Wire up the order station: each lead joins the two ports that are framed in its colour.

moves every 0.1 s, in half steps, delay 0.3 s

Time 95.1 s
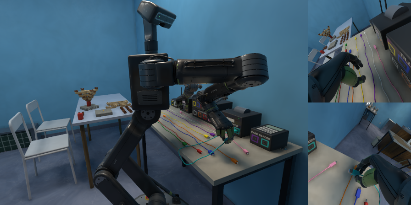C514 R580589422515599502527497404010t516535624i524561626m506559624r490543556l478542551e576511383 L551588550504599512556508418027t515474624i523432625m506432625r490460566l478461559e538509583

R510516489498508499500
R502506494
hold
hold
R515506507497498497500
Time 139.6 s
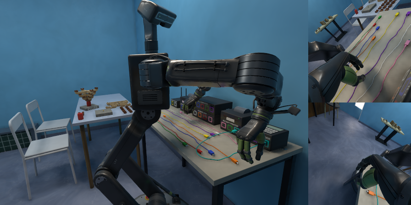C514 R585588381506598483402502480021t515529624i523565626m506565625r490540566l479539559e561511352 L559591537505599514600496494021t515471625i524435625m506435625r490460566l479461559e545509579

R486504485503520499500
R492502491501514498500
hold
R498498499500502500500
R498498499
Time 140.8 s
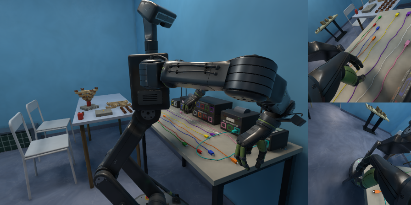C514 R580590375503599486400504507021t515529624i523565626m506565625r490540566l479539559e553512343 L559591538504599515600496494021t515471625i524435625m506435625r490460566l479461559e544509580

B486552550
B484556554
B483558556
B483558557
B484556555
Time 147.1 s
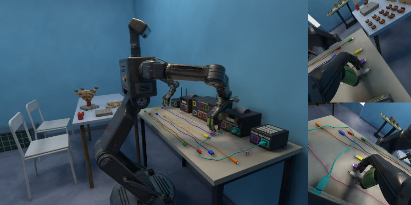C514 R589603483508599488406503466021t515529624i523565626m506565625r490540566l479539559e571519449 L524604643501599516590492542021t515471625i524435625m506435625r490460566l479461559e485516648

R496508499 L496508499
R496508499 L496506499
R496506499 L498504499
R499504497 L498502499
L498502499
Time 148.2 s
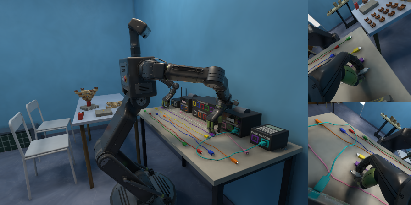C514 R589607482508599488406503466021t515529624i523565626m506564625r490540566l479539559e571521450 L523608643501599516590492542021t515471625i524435625m506436625r490460566l479461559e486518647

Rt500504500i500494499m500496500 Lt500495500i500506500m500505500
Rt500504500i500494499m500496500 Lt500495500m500505500
Rt500499500i500499500m500496501 Lt500500499i500500499
Rm500496501 Lt501495498i499503498m500500499
Rt500505499i499497499m500499500 Lt502485494i498508497m500504497r500500498l500500499
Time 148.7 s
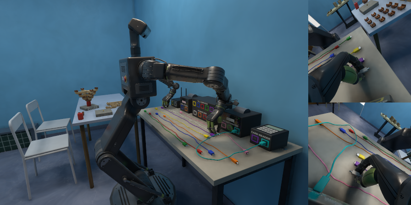C514 R589607482508599488406503466010t515533625i524558626m506559625r490540566l479539559e571521450 L523608643501599516590492542010t515466625i524441626m506441625r490460566l479461559e486518647

R500500500500502500500t501517495i499492497m500496497r500501498l500500498 Lt503475491i498512496m499508496r500500497l500500497
Rt502526491i498488496m499493495r500500497 Lt503474489i497514495m499510495
R498496499500500500500t503527489i497487495m499489494l501500497 L496496499t503475490r500500497
R498486499r500500497 L494486498r500500497l501499498
R498472499500498500500i497486495r500500497l501501497 L491474495l501499498
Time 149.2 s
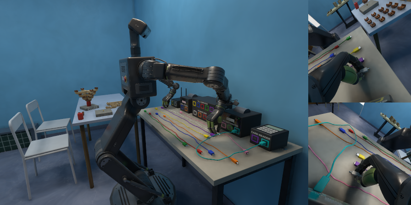C514 R589607482507599488406503466007t515535624i524557625m506557625r490540565l479539559e571521450 L523608643501599516590492542006t515463624i524442625m506443624r490460564l479460557e486518647

R495454503500496500500 L489460494500502500500r500500497l501499498
R489438513500490500500i498485494r500500497l500500498 L486442491502508501500l500500498
R480422529498480499500l500500498 L483422488501520503500r500499497l500500498
R472412539497472501500e508454515 L484408486501530503500
R469408542497468501500t504525490r500501498l500501498e509452524 L484404484503536503500r500499498l500499498e490474503
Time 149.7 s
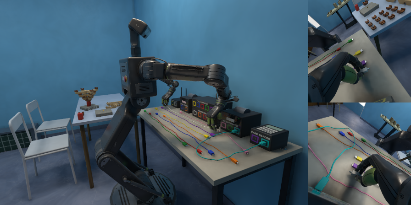C514 R588600483507599488407503464006t514537624i523558626m506557625r490540561l479540555e571519449 L522602642502599516591492541006t515463624i523441626m506443624r490460560l479459554e483515648

R468410544497466501500e509454530 L482408483503536505500e482454502
R468416546497466501500e507444541 L482418485503534505500r499499499e487450500
R467424548497466501500r499501499l500501499e505432553 L482428483503534505500
R463438553496466501500e503438560 L481440481503536505500
R459454560497464501500e500446574 L479454480501536504500r500499499
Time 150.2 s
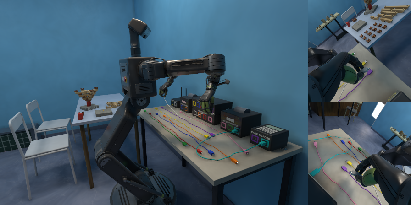C514 R581576495511599489421502439006t514537624i524557626m506557625r491541558l479541552e572506452 L518577638504598517599494512006t515463624i523441626m506443624r490459557l478459552e476504651

R452474568497464501500m500488495r500501499e498458586 L479476480501534504500
R451490570497466501500e498476588 L479492480503534505500
R455498563497466501500e496490579 L477498480503534505500
R460500556500464500500 L478506478503534503500
R461500554500464500500t503521492i498487495m499491495r500501499e486488573 L479524476503536503500
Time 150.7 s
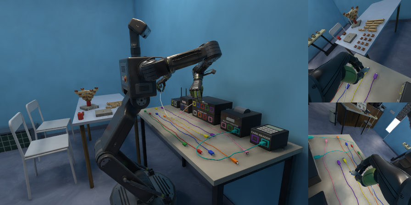C514 R570564512514599490446499416006t514537624i524557626m506557625r490542556l478542551e573490470 L512566634506598517598498478006t515463624i523441626m506443624r490458556l478459551e472497651

R461498554497464501500t502519493i498488496m499492496e477476579 L480542478503536505500
R461496554497464501500e476484576 L481550481501534504500
R462498555499464502500m499491496e478496566 L484552484501534504500
R466500550499464502500 L484560484503536505500
R469498542498466499500 L484564484503534503500
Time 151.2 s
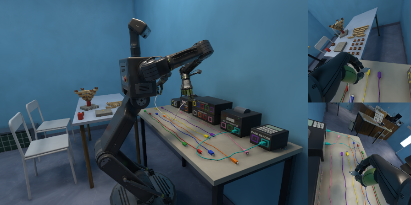C514 R559564528516598493478496403006t514536624i525557626m507557625r490543556l478542551e569486492 L507573628508598517585502447006t515463624i523441626m506443624r490457556l478459551e473498651

R471498537498470499500e488520542 L486562485501530503500
R475498530500474500500e496532530 L487552487501524503500
R485498518500482500500e501526515 L491538490502518501500
R493498508500488500500e498516512 L494522492500512500500
Re501510503 L496508494
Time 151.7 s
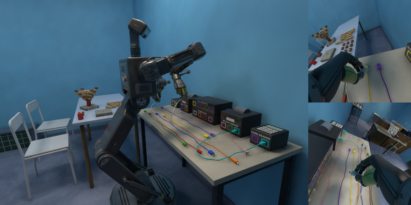C514 R551564541517598496509495401006t514536624i525557626m507557625r490543556l478542551e564487507 L503590625510598516564506423006t515463624i523441626m506443624r490457556l478459551e479506650

L497500497
hold
hold
hold
hold
L501496498
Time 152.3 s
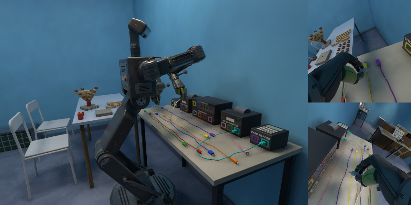C514 R550564544517598497517494402006t514536624i525557626m507557625r490543556l478542551e564491510 L502594624510598515558506419006t515463624i523441626m506443624r490457556l478459551e481510649

R499498496
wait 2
L520504505502504501500
L542510512502508501500
L565514520500512500500
L580518527500514500500e532494486
L580518527500512500500
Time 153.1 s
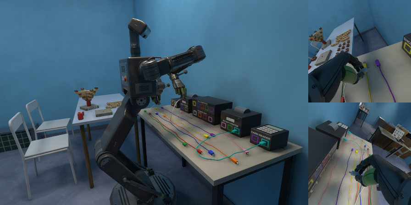C514 R550564543517598497517494402006t514536624i525557626m507557625r490543556l478542551e564491509 L504595625510598515557507418006t515463624i523441626m506443624r490457556l478459551e482510649

L572514524500510500500e522508491
Re499502502 L555510519e508520496
L540506513e505518497
L527502509e508506496
L517500506
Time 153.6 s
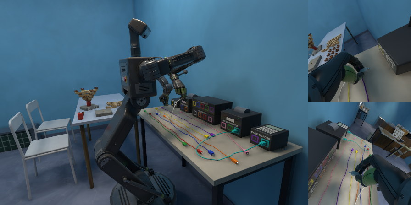C514 R550564543517598497517495402006t514536624i525557626m507557625r490543556l478542551e564492509 L524600632511598514548507413006t515463624i523441626m506443624r490457556l478459551e490510645

L508500503
L503498499
hold
hold
hold
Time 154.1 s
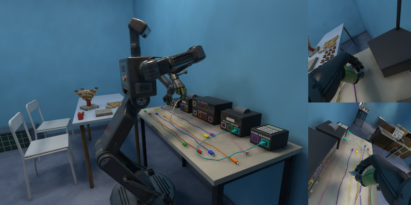C514 R550564543517598497517494402006t514536624i525557626m507557625r490543556l478542551e564491509 L531602635512598514548507412006t515463624i523441626m506443624r490457556l478459551e492512645

hold
L509498503500498500500
L518498510498496499500
L522498510
L523498508
L519498506
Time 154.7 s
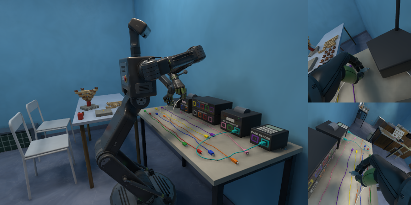C514 R550564543517598497517494402006t514536624i525557626m507557625r490543556l478542551e564491509 L533602635512598514549506413006t515463624i523441626m506443624r490457556l478459551e492512644

L513496504
L507494498
L504494495
L504492495
L503492497
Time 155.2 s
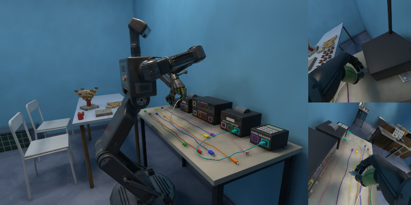C514 R550564543517598497517494402006t514536624i525557626m507557625r490543556l478542551e564491509 L538602638511598513549506413006t515463624i523441626m506443624r490457556l478459551e494513643

L503496497
L504498499
L504498501
L506498502501500498500
hold
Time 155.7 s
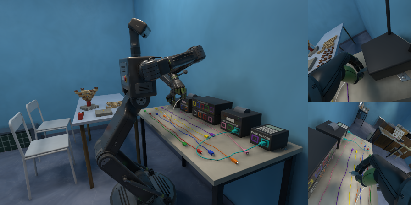C514 R550564543517598497517494402006t514536624i525557626m507557625r490543556l478542551e564491509 L539601637512598513549506413006t515463624i523441626m506443624r490457556l478459551e495512643

hold
L507496498
L511494498
L513494498
L515494499
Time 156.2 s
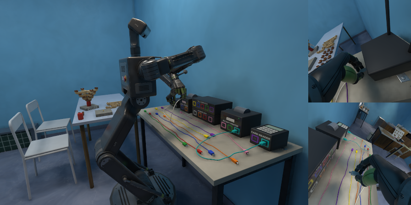C514 R550564543517598497517494402006t514536624i525557626m507557625r490543556l478542551e564491509 L539601638512598513549506413006t514463624i523441626m506443624r490457556l478459551e495513643

L518494498
L518494498
L515496499
L515496501
R501500498 L514494503
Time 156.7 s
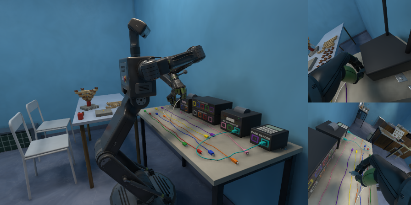C514 R549564543517598497517494402006t514536624i525557626m507557625r490543556l478542551e564491509 L540601638511599513550506414006t514462624i523441626m505442624r490457556l478459551e496513642

L515494505
hold
hold
R496508501 L504496499501500498500t504480492i498513495m500509496
R490520503e501528511 L497498497500500500500t503492497i500505498m501503499r500501502l500500502
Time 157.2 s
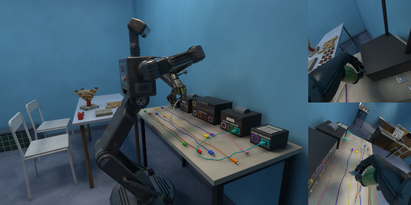C514 R549564543517598497517495402006t514536624i525557626m507557625r490543556l478542551e564492509 L540601638510599513550506413005t513462623i523441626m505442624r490457556l478459551e496513642

R484534503e501548515 L495498496t502505500i500497499m501495500r500502507l500501503
R477542505e501560517 L497496497t501510501i500494500m501492501r500502506l501502507
R475542506e498568518 L495488496t501511501i500493500m501492501
R475544506e497570516 L489478494i500495500r500500502
R475544504e493564515 L476466490t500503500i500498500m500499500r500500502l500500502
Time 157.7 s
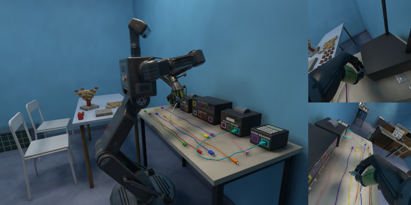C514 R547570544517598497516494402006t514536624i525557626m507557625r490543556l478542551e565497511 L540601638510599513550506413010t515464623i524439625m506439624r490459560l478459554e496513642

R475544504e489566513 L461458485r500500502
R475544506501502498500e487564513 L435458480499498502500i500501500r500500502
R477544507e485552514 L413462481499496502500r500500502
R479540506e485542512 L399476493499494504500
R482532504e486534510 L399486504498492506500
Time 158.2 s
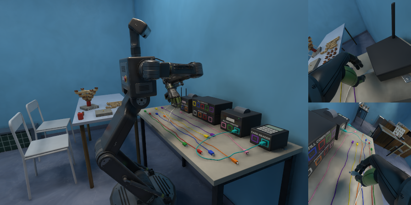C514 R541582547518598497516494402006t514536624i525557626m507557625r490543556l478542551e564515515 L534593636510599513550506413024t515473624i523433626m506433625r490460564l479461559e491509645

R485526501500500500500e490528505 L406494504498492506500
R491518501 L418496498498494506500
L439494494501496504500
R499500497 L460494495501496503500
L478496497
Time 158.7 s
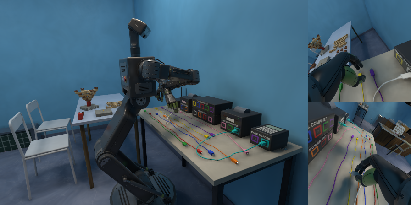C514 R536592548518598496515493401006t514536624i525557626m507557625r490543556l478542551e560527518 L507589635506599512555506416024t515473624i523434626m506434625r490460566l479460559e473506652

L492498497
L501498498499500502500
L501498498
hold
R503498499
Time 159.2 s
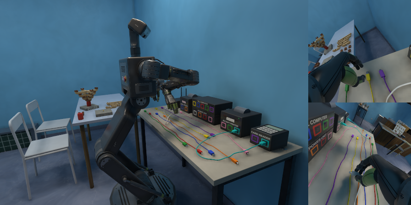C514 R536593549518598496516493401006t514536624i525557626m507557625r490543556l478542551e559528518 L500588635504599512556508418024t515473624i523434626m506434625r490460566l479460559e466507653

R517504506
R536510512500502500500e501506496
R558516522500504500500e499514496
R574522529e497518497
R574520529503502499500t503521492e496514499
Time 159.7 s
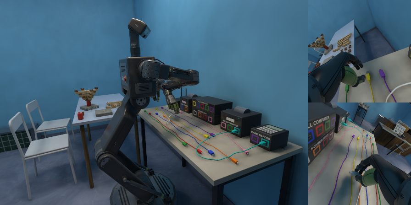C514 R539594550518598496515493401006t514536624i525557626m507557625r490543556l478542551e559527518 L500588635504599512556508418024t515473624i523434626m506434625r490460566l479460559e466507653

R565514526503502499500t503523491i496487495m499489495e495512503
R551510519t504525490i496486494m499488494e492514506 Le501496496
R538506513t504526489i496485494m499487494e492514504
R527502509e494508504
R517502506t503523491i497487495m498489495e495508503
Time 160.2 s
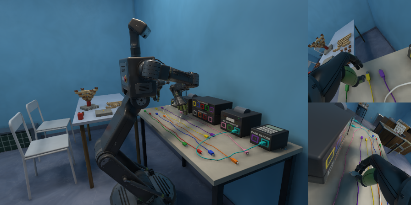C514 R557599557518598496512494401006t514536624i524557626m507557625r490543556l478542551e559531517 L500588635504599512556508418024t515473624i523434626m506434625r490460566l479460559e466507653

R508500503t503519493i498489496m498491496e496502505
hold
hold
hold
R511498499500504500500
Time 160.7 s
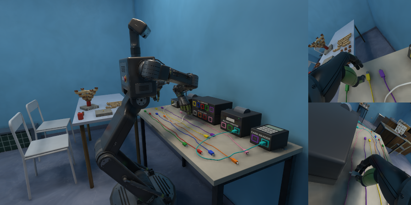C514 R563601560518598496513494401006t514536624i525557626m506557626r490543556l478542551e558533518 L500588635504599512556508418024t515473624i523434626m506434625r490460566l479460559e466507653

R522500503500506500500t503521492i497488495m500490495
R525500506500504500500
R523498508t503522492
R519498506m498489495
R514498503e494508506
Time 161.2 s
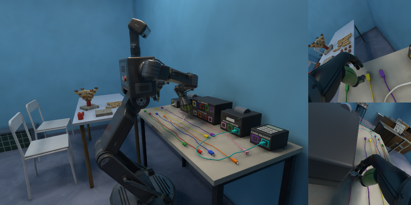C514 R566601560518598496510494401006t514536624i525556626m507557626r490543556l478542551e557533518 L500588635504599512556508418024t515473624i523434626m506434625r490460566l479460559e466507653

R506496502e494514500
R499494502
R499494502t504523491i496487495
R499494502t504524490m500489494
R502496501
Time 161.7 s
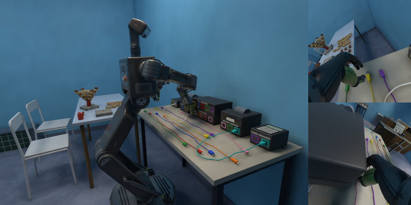C514 R570601562518598495510494401006t513536624i525556626m505557626r490543556l478542551e556534520 L500588635504599512556508418024t515473624i523434626m506434625r490460566l479460559e466507653

Rt504525490
R505498497t504526489i497485494m499488494
R507498498
hold
Rm500487494
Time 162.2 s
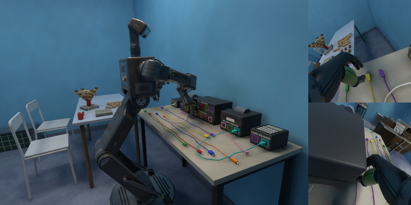C514 R570600563518598495510494401005t513537624i524557626m506557625r490543556l478542551e556534520 L500588635504599512556508418024t515473624i523434626m506434625r490460566l479460559e466507653

R503496499501500498500
hold
R504498499
R508496503
R509496505
R511494506
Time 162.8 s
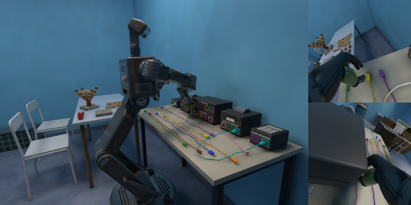C514 R570600563518598495510494401005t513537624i525556626m506557625r490543556l478542551e555534520 L500588635504599512556508418024t515473624i523434626m506434625r490460566l479460559e466507653

R512494508
R513496511
R513496511
R515496507
R517496506
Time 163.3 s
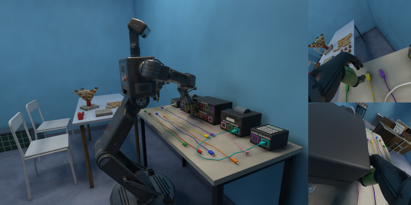C514 R571600564517598495509493401005t513537624i525557626m506558626r490543556l478542551e554533522 L500588635504599512556508418024t515473624i523434626m506434625r490460566l479460559e466507653

R518496504
R516496501
hold
hold
R504496499501500498500 L503500497500494500500t500501500i500499500m500499500
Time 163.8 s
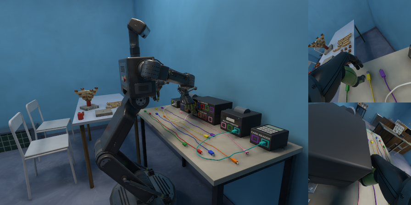C514 R572600564517598494509493401005t512538624i525558626m505559626r490543556l478542551e554533523 L499588635504599512556508418024t515473624i523434626m506434625r490460566l479460559e466507653

R497496495500500500500t505516494i497490496m500491495r500499502l500500501 L503500497501488498500
R496496494t504501498i498500498m501500498r500498507l501497503 L502502494501480498500
Rt503491500i499507499m501507499r500498506l501498507 L501502492501474498500
R495488496t502490500i500509499m500508500r500499508 L499500491501472498500
R492478493t502490501i499508500m500507501e507486498 L499500491501472498500
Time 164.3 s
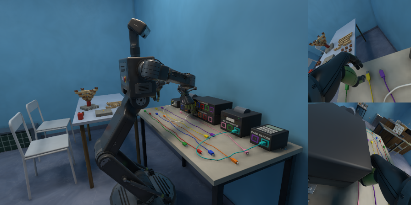C514 R572600564517598494509492401005t512538624i525557626m506559626r490543556l478542551e555533522 L500589635504599512560507420025t515473624i523433626m506433625r490460566l479460559e467507653

R483470488500502500500t500495501i499504501m500503501r500499503l500500502e513468498 L501500492501474498500
R475466481500506500500t500499500i499501500r500500501l500500502e518462491 L500502494501474498500
R460464463502516501500t500501500i500499500m500499500e526464479 L500502494501472498500
R452468443502528501500t499500500i500500499m500500499e532472462 L501502492501472498500
R466476432502534501500t500499500i500501500e534484450 L501502492501472498500
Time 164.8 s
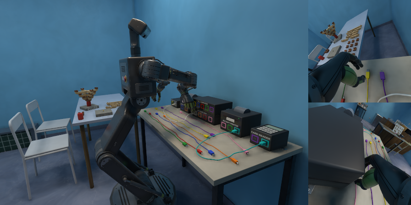C514 R570596563517598494509493401025t515527624i524567625m506567625r490540565l479539558e557530521 L500590633502599513578507438026t515474624i524433626m506433625r490460566l479460559e471508652

R485484427502536501500i500501500m500501500e534478448 L503502492501472498500
R498492430500536500500e531470447 L503502492501474498500
R507496435500536500500e526466454 L500502494501474498500
R515498436502536501500e524458453 L500502494501472498500
R519498431502536501500e524468443 L500502494501472498500
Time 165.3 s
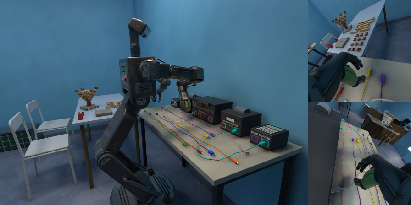C514 R561589548516598492485495401026t515526624i524567625m506567625r490540566l479539560e566522509 L501591632500599514592506461026t515474624i524433626m506433625r490460566l479460559e472510652

R521496427502536501500e522476429 L500500494501472498500
R517498425502534501500e519474432 L501502492501472498500
R515500425502534501500e516480429 L501504492501474498500
R511500424502534501500e512492420 L498502493501474498500
R509496423502534501500e507492416 L500500494501472498500e500500500
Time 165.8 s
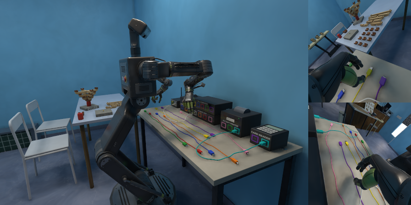C514 R565588530513598489452496412026t515526624i524567625m506567625r490540566l479539560e573512493 L501592631497599514599504487026t515474624i523433626m506433625r490460566l479460559e473510652

R505498422502536501500e501492416 L502502494501472498500
R504500421502536501500e496496412 L502502494501474498500
R502500420501534498500e491504408 L500500494501474498500
R500500424501534498500e485510413 L501500492501472498500
R500504430502534501500 L501504492501472498500
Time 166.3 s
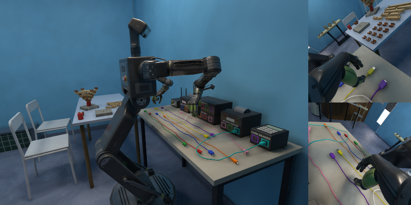C514 R568588509509599487426498433026t515526624i524567625m506567625r490540566l479539560e575508471 L501593629495599514599503513026t515474624i524433626m506433625r490460566l479460559e472512652

R499510434502534501500 L500504494501472498500
R498512436501534498500 L499500496499474497500
R499514447500530500500 L499502496499476497500
R500516458502526501500 L499502496501478498500
R500514470502520501500 L499502496501484498500
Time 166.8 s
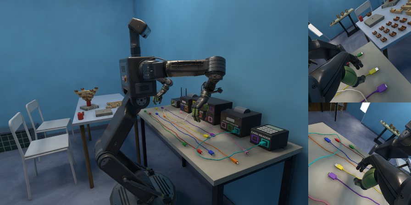C514 R568590489505599486408499460026t515526624i524567625m506567625r490540566l479539560e571510447 L502594628493599513592502539026t515474624i523433626m506433625r490460566l479460559e470513652

R500510481501514498500 L499500497501490498500
R499504491501508498500
R499500497500502500500 L500498500500498500500
R498498499
hold
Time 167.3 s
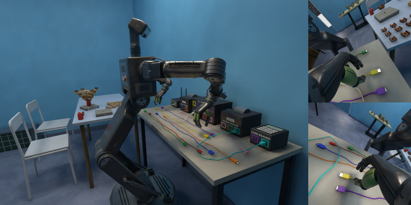C514 R568594479502599486402500482026t515526624i524567625m506567625r490540566l479539560e566512435 L502595627492599512584500554026t515474624i524433626m506433625r490460566l479460559e467513653

hold
hold
R497498501 L496498499
hold
hold
hold
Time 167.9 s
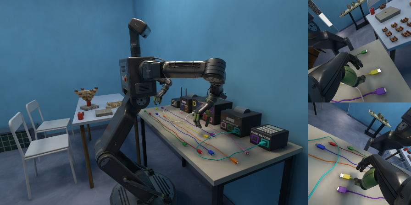C514 R568594479502599486402500483026t515526624i524567625m506567625r490540566l479539560e565512435 L502595627492599512583500555026t515474624i524433626m506433625r490460566l479460559e467513653

R502508494 L494508506
R508522488500498500500 L490520516
R510534482 L487534525
R513542481500496500500 L486542529
R509538486 L489538520
